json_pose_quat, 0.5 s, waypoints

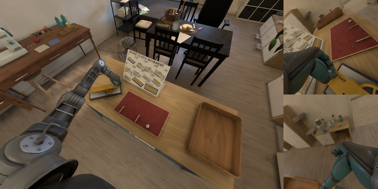R 253 -554 293, 78 25 -57, 9 -95 -29, 96, tips 15 -12 123, 21 106 124, 4 106 125, -13 107 122. L 506 537 87, -2 -2 -100, -37 93 -1, 4, tips 21 -39 122, 23 -53 123, 6 -63 125, -10 -43 56. Base. Head 36 59. Camera 214 40 786, 42 31 -86, 59 -81 0
{"right": {"position": [0.253, -0.554, 0.293], "rotation": [0.151, -0.887, 0.022, -0.436], "gripper": 0.096, "thumb": [0.015, -0.012, 0.123], "index": [0.021, 0.106, 0.124], "middle": [0.004, 0.106, 0.125], "ring": [-0.013, 0.107, 0.122]}, "left": {"position": [0.506, 0.537, 0.087], "rotation": [0.010, 0.188, -0.982, 0.006], "gripper": 0.004, "thumb": [0.021, -0.039, 0.122], "index": [0.023, -0.053, 0.123], "middle": [0.006, -0.063, 0.125], "ring": [-0.010, -0.043, 0.056]}, "base": [0.000, 0.000, 0.000], "head": [0.629, 1.024]}

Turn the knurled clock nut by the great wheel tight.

{"right": {"position": [0.254, -0.553, 0.293], "rotation": [0.151, -0.887, 0.022, -0.437]}, "left": {"position": [0.515, 0.540, 0.089], "rotation": [0.006, 0.523, -0.852, 0.001], "gripper": 0.026, "thumb": [0.017, -0.025, 0.123], "index": [0.025, -0.068, 0.124], "middle": [0.006, -0.073, 0.124], "ring": [-0.010, -0.041, 0.060]}, "head": [0.628, 1.024]}
